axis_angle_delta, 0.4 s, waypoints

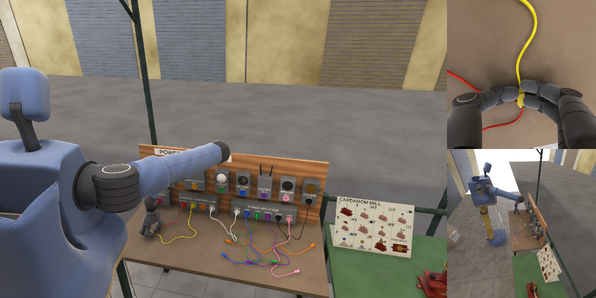R 572 -73 4, 7 12 -99, -86 51 0, 3, tips 0 -16 158, 15 6 160, -15 14 160. Base. Camera -585 -667 1197, 88 12 -46, 13 -99 -1

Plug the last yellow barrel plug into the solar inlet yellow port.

position: 2.2 -0.4 7.7; rotation: -0.04 -0.02 -1.00 11.1; gripper: 0.0; thumb: 0.0 0.7 -0.3; index: 0.0 -0.5 -0.3; middle: 0.0 -0.7 -0.3
base: 0.0 0.0 0.0
